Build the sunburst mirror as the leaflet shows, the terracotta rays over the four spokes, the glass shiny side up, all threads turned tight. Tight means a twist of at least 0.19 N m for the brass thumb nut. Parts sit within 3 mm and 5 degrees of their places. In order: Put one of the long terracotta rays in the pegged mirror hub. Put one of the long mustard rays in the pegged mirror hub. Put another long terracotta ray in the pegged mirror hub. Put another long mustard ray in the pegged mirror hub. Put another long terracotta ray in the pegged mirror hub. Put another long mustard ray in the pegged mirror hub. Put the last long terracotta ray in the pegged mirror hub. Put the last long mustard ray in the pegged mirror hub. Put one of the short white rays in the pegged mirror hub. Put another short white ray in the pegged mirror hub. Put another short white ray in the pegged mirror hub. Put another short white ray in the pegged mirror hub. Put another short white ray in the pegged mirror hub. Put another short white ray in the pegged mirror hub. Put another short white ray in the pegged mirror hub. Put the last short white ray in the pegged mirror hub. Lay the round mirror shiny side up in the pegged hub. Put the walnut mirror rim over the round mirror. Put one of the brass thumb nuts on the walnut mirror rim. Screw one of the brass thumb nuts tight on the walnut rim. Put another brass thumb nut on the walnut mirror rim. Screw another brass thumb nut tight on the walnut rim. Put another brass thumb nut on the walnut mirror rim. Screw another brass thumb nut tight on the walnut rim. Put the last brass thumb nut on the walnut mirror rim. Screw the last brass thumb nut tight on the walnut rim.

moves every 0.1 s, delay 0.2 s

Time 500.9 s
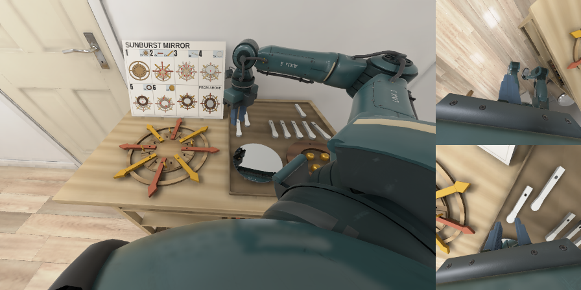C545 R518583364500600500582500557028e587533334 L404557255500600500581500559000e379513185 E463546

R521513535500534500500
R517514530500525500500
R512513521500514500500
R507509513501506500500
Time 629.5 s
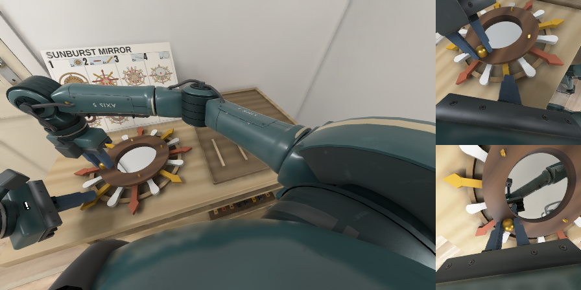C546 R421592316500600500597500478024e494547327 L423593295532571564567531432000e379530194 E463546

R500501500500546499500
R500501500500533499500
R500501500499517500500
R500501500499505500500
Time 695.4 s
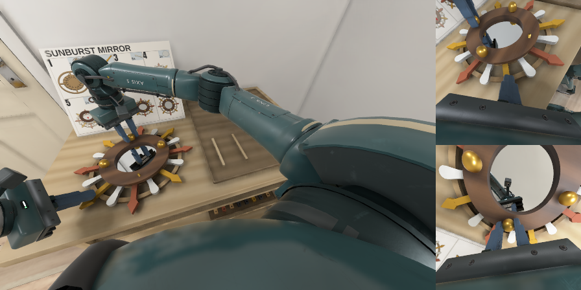C546 R430590345500600500445500417024e504543335 L423592295532570564567532432000e379530194 E463546

R500500500500558499500
R500500500500558500500
R500500500500557500500e498507499
R500500500500557500500
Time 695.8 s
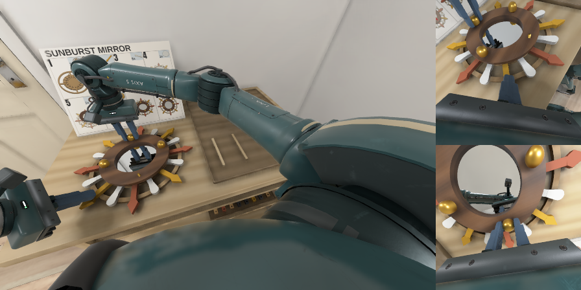C546 R430590345500600500401500484024e504543335 L423592295532570564567532432000e379530194 E463546

R500500500500558500500
R500500500499558500500
R500500500499558500500
R501500500500558500500
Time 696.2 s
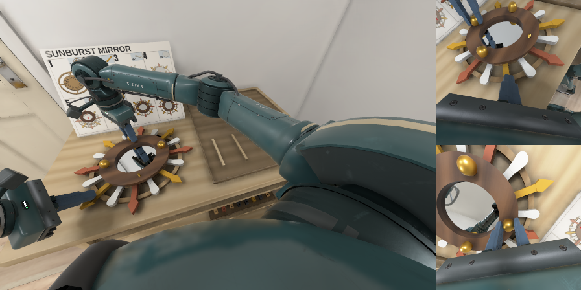C546 R430591345500600500425500566024e503546334 L423592295532570564567532432000e379530194 E463546

R501501500500558500500
R500501500499558500500
R500501500499558500500 L500503499
R500501500499558499500
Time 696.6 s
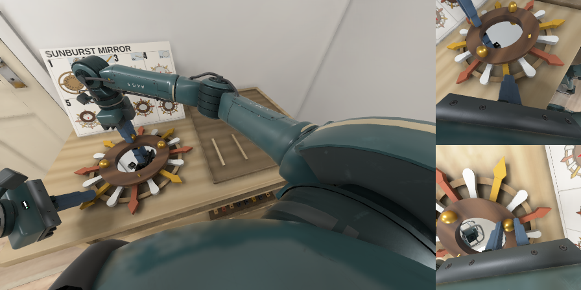C546 R430591345500600500502500600024e504547334 L423592295532570564567532432000e379530194 E463546

R500501500499558500500 L500504499
R500501500499557500500
R500501500499557500500
R500501500500558500500
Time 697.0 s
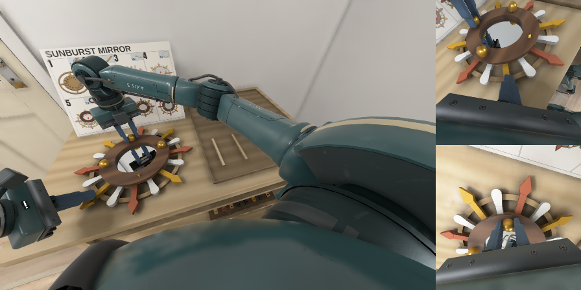C546 R430591345500600500579500562024e503548334 L423592295532570564567532432000e379530194 E463546

R500501500500558500500
R500501500500558500500e498508498
R500501500500558500500
R500501500499558500500
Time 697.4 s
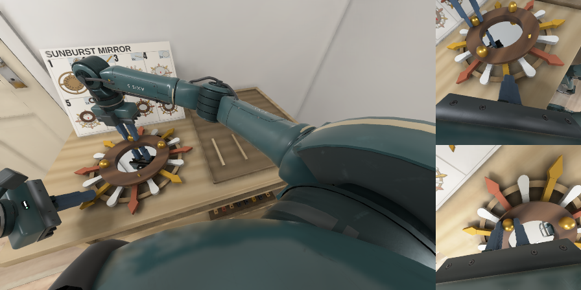C546 R430591345500600500598500480024e503549334 L423592296532570564567532432000e379530194 E463546

R500501500499556500500
R500501500500546500500 L500503499
R500501500500533500500
R500501500500517500500 L500504499
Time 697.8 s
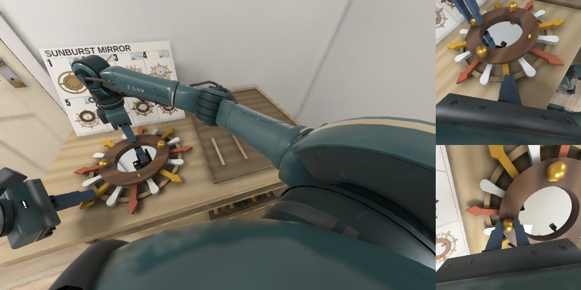C546 R430590345500600500548500412024e502551333 L423592296532570564567532432000e379530194 E463546

hold
R499501500500501500500
hold
R499501500500498500510
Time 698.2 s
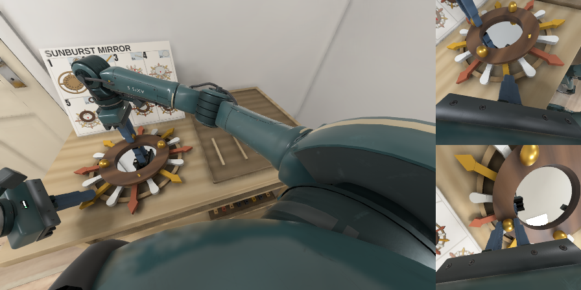C546 R430590345500600500519500402024e502552333 L423592296532570564567532432000e379530194 E463546

R500501500500487500508
R500501500500475500500
R500499501500460500500
R499499500500448500500
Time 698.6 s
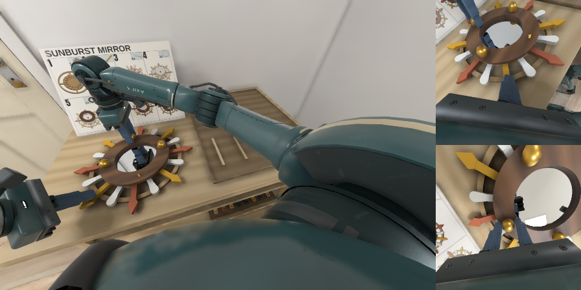C546 R430591344500600500526500404032e502552333 L423592296532570564567532432000e379530194 E463546

R499500500500443500500
R500501500500442500500
R500500501500443500500
R500500500500443500500
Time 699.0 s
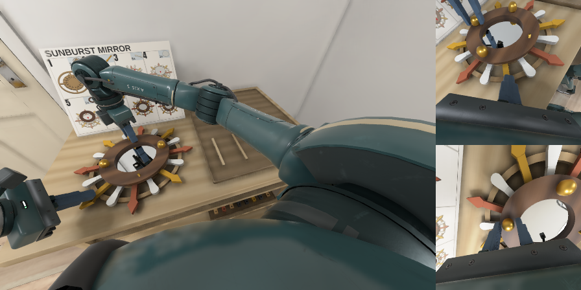C546 R430590344500600500584500445032e502550333 L423592295532570564567532432000e379530194 E463546

R500500500500442500500
R500500500500442501500
R499500500500442501500
R500500500501442500500
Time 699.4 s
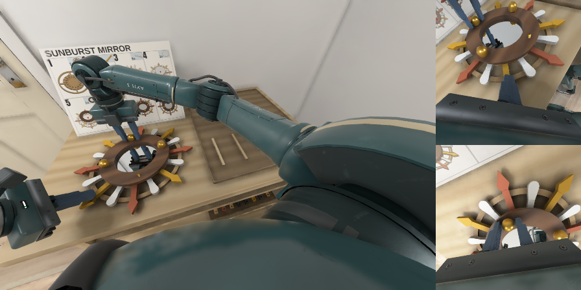C546 R430590345500600500596500529032e503548334 L423592295532570564567532432000e379530194 E463546

R500500500501443500500
R500501500500443500500
R499500501500442500500
R500500501500442500500e499499500
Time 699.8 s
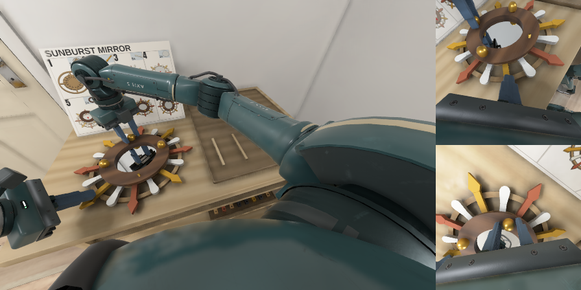C546 R430590344500600500539500592032e504546335 L423592295532570564567532432000e379530194 E463546

R500500500500442500500
R500501500500442500500
R500500500500442500500
R500500500500443500500
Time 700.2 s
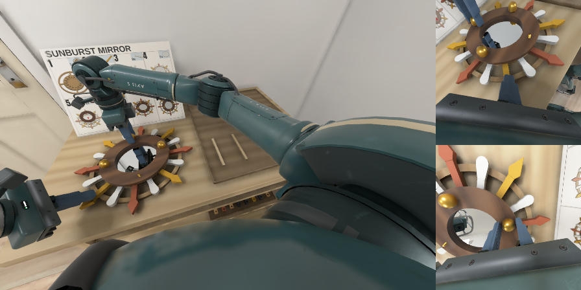C546 R430591345500600500454500589032e504545335 L423592295532570564567532432000e379530194 E463546

R499500500500443500500
R499501500500442500500
R500500500500442500500
R500500500500442500500
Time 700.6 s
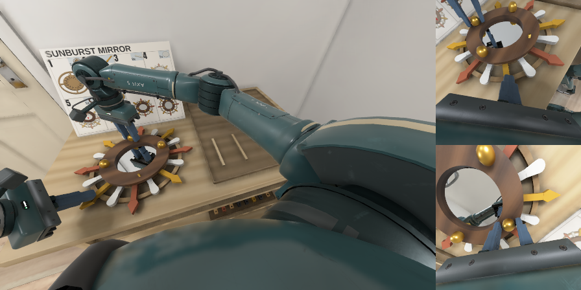C546 R430591345500600500402500522032e504544335 L423592295532570564567532432000e379530194 E463546

R500500500500442500500
R500500500500444500485
R500500500500455500500
R499501500500470500500
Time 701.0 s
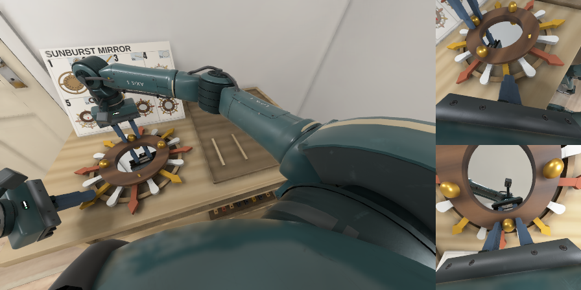C546 R430591345500600500421500439032e504543335 L423592295532570564567532432000e379530194 E463546

R499501500500494500500
R499501500500519500500
R499501500500540500500e499506499
R500501500500552500490
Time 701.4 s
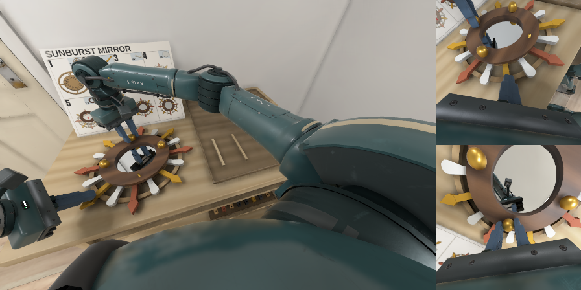C546 R430591345500600500454500411024e504542335 L423592296531570564567532432000e379530194 E463546

R500501500500557500500
R500501500500558500500
R500501500500558500500
R500501500500558500500
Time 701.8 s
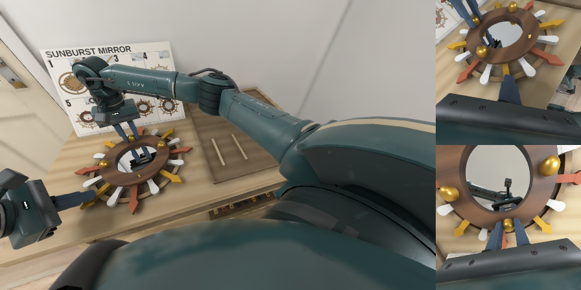C546 R430591345500600500407500463024e504544335 L423592295532570564567532432000e379530194 E463546

R500501500499558500500
R500501500499558500500
R500501500500558500500
R500501500500558499500
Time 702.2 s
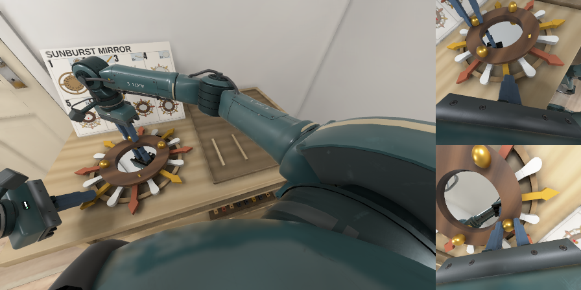C546 R430591345500600500412500548024e504545335 L423592295532570564567532432000e379530194 E463546

R500501500499558499500
R500501500499558500500
R500501500500558500500
R500501500499557500500
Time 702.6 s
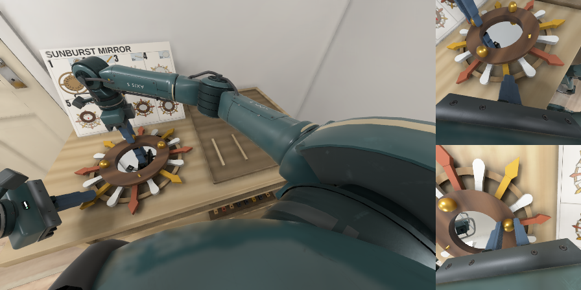C546 R430591345500600500481500598024e503546334 L423592296532570564567532432000e379530194 E463546

R500501500499557500500e499507499
R500501500499558500500
R500501500499558500500
R500501500499558500500 L500503499
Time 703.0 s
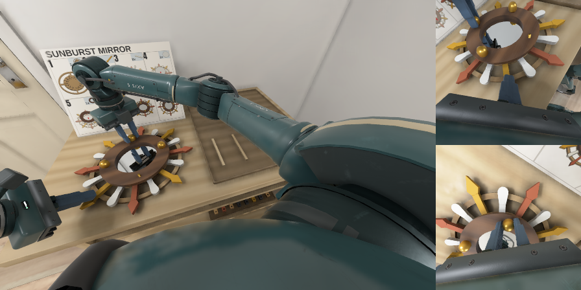C546 R430591345500600500563500578024e503547334 L423592296532570564567532432000e379530194 E463546

R500501500500558500500
R500501500500558500500
R500501500500558500500 L500504499
R500501500500558500500
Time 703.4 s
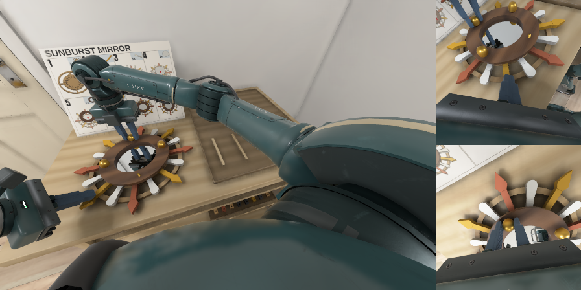C546 R430590345500600500600500501024e503548334 L423592295532570564567531432000e379530194 E463546

R500501500500558500500e498509497
R500501500500555500500
R499501500500545500500
R499501500500533500500
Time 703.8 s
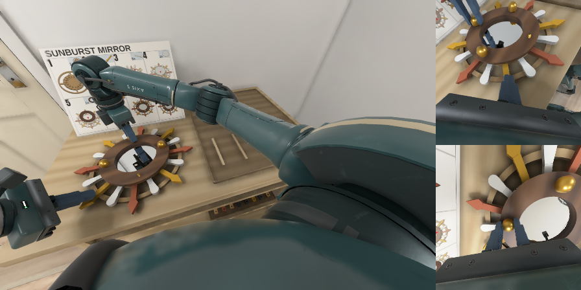C546 R430590345500600500565500424024e502551333 L423592296532570564567532432000e379530194 E463546

R499501500500518500500
hold
hold
R499501500500488500510
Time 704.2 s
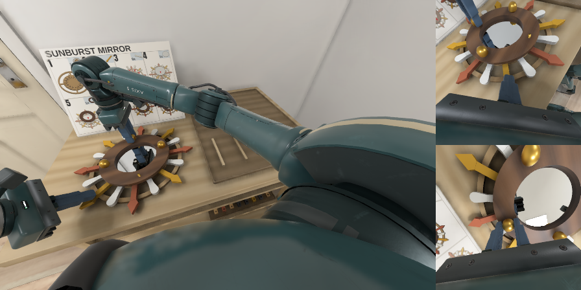C546 R430591345500600500519500402024e502552332 L423592296531570564567532432000e379530194 E463546

R499501500500474500508
R500501500500459500500
R500500501500447500500
R500500501500443500500
